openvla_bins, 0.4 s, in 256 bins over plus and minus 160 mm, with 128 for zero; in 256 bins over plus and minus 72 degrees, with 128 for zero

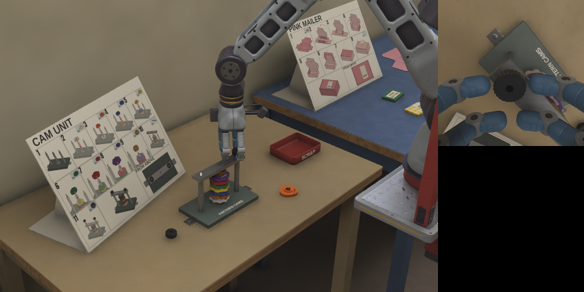R 30 25 1669, 0 87 49, 10 49 -87, 33, tips 19 -25 130, 18 24 131, -18 12 127, -18 -12 126. Base. Camera 1746, 1 -87 -49

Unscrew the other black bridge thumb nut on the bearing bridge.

133 123 138 127 208 173 71 128 130 128 128 125 128 128 130 128 128 126 129 128 128 128
